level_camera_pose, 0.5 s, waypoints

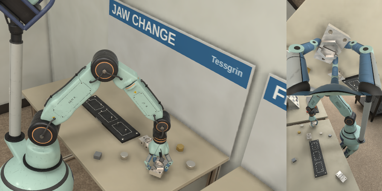R 142 1081 1143, 0 100 0, -91 0 42, 60, tips 0 -46 147, 28 20 145, -28 20 145. Base. Camera 1128, 4 53 85, 100 -7 0
R535770536500600500409500542060t500500500i500500500m500500500 B500500500

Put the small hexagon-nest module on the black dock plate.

R536768535500600500409500542045t500521495i496483496m504482496
